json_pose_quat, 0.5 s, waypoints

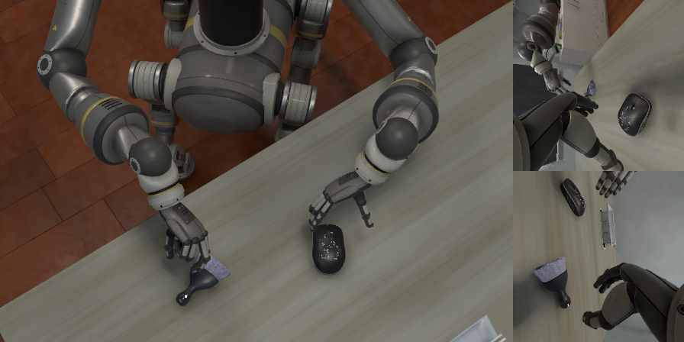R 795 67 106, 57 -13 -81, 30 95 5, 40, tips 13 13 104, 20 66 105, 5 66 105, -8 34 56, -18 33 50. L 673 342 114, 55 15 -82, -10 99 12, 81, tips 13 10 103, 18 -89 104, 3 -89 105, -11 -90 102, -24 -88 86. Camera 1360 307 1502, -48 -9 -87, -18 98 0
{"right": {"position": [0.795, 0.067, 0.106], "rotation": [0.304, 0.151, 0.940, -0.020], "gripper": 0.040, "thumb": [0.013, 0.013, 0.104], "index": [0.020, 0.066, 0.105], "middle": [0.005, 0.066, 0.105], "ring": [-0.008, 0.034, 0.056], "little": [-0.018, 0.033, 0.050]}, "left": {"position": [0.673, 0.342, 0.114], "rotation": [0.292, -0.029, 0.953, 0.071], "gripper": 0.081, "thumb": [0.013, 0.010, 0.103], "index": [0.018, -0.089, 0.104], "middle": [0.003, -0.089, 0.105], "ring": [-0.011, -0.090, 0.102], "little": [-0.024, -0.088, 0.086]}}

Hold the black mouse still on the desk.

{"right": {"position": [0.808, 0.068, 0.080], "rotation": [0.255, 0.253, 0.933, 0.024], "ring": [-0.008, 0.033, 0.055]}, "left": {"position": [0.684, 0.339, 0.089], "rotation": [0.255, -0.102, 0.961, 0.032]}}
